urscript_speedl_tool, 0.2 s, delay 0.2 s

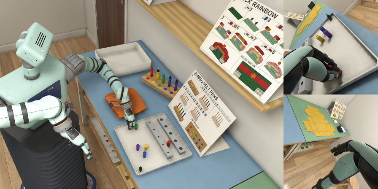R -189 877 640, 0 100 0, 81 0 -58, 81, tips 13 -10 103, 18 89 104, 3 90 105. L -13 1255 1101, 0 100 0, -58 0 81, 4, tips 12 -32 105, 18 -53 107, 3 -43 103. Base. Camera 2064, 3 67 74, 100 -5 0

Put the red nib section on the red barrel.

speedl(in_tool([0.000, 0.000, 0.000, 0.00, 0.00, 0.00]), a=5) # right
rq_move(0) # right
set_thumb([0.000, 0.000, 0.000]) # right
set_index([0.000, 0.000, 0.000]) # right
set_middle([0.000, 0.000, 0.000]) # right
speedl(in_tool([0.002, 0.000, -0.062, 0.00, 0.00, 0.00]), a=5) # left
rq_move(255) # left
set_thumb([-0.003, 0.021, 0.004]) # left
set_index([0.000, 0.000, 0.000]) # left
set_middle([-0.001, -0.011, 0.006]) # left
set_base([0.000, 0.000, 0.00])
